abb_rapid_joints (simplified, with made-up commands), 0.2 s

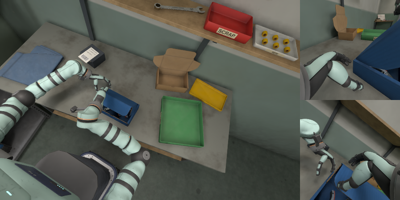R joints 68 19 -53 113 46 -112 114, 496 81 1035, 36 27 -89, 92 7 39, 62, tips 14 3 104, 18 77 106, 4 77 106. L joints 49 39 -26 71 113 -78 25, 577 151 908, -34 -58 -74, -89 46 6, 66, tips 13 0 105, 18 -78 105, 4 -79 105. Torso joints 250. Base. Camera 277 -215 1757, 42 9 -90, 49 -86 15
T_ROB_R: MoveAbsJ [67.8,19.0,-53.0,112.6,45.9,-111.6,114.1], v10, fine, tool0;
T_ROB_R: g_MoveTo 61.7;
T_ROB_R: Set_thumb [13.5,2.9,103.8];
T_ROB_R: Set_index [17.8,77.2,105.6];
T_ROB_R: Set_middle [3.5,77.2,105.6];
T_ROB_L: MoveAbsJ [49.3,39.0,-25.6,70.5,113.1,-77.9,25.0], v10, fine, tool0;
T_ROB_L: g_MoveTo 65.7;
T_ROB_L: Set_thumb [12.5,-0.3,104.9];
T_ROB_L: Set_index [17.8,-78.4,105.4];
T_ROB_L: Set_middle [3.6,-78.8,105.5];
Set_torso [249.5];
Set_base [0.0,0.0,0.0];

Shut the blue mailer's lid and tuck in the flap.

T_ROB_R: MoveAbsJ [66.0,19.5,-58.7,115.0,37.5,-111.5,117.2], v150, fine, tool0;
T_ROB_R: g_MoveTo 63.8;
T_ROB_R: Set_thumb [13.5,1.7,103.5];
T_ROB_R: Set_index [17.8,76.6,105.6];
T_ROB_R: Set_middle [3.6,77.7,105.6];
T_ROB_L: MoveAbsJ [49.1,36.3,-26.5,70.1,112.1,-76.5,24.3], v150, fine, tool0;
T_ROB_L: Set_thumb [12.6,-0.4,104.9];
T_ROB_L: Set_index [17.8,-78.6,105.4];
T_ROB_L: Set_middle [3.5,-79.0,105.5];
Set_torso [248.5];
